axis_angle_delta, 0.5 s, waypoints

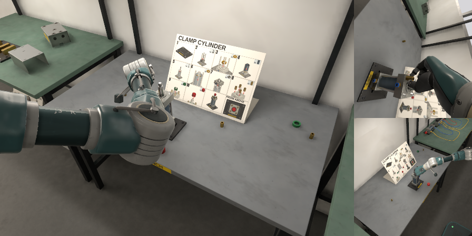R 661 -65 192, 47 -20 -86, 39 92 0, 1, tips 15 35 124, 16 59 125, 6 44 71, -10 40 63, -21 40 56. Base. Camera 56 -583 771, 61 42 -67, 52 -85 -6

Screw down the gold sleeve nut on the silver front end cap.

position: 0.2 0.2 0.1; rotation: -0.01 0.00 -1.00 52.4; gripper: 0.0; thumb: 0.1 1.2 -0.4; index: 0.2 -1.1 -0.4; middle: 0.0 0.0 -0.6; ring: 0.0 0.1 -0.6; little: 0.0 0.1 -0.4
base: 0.0 0.0 0.0
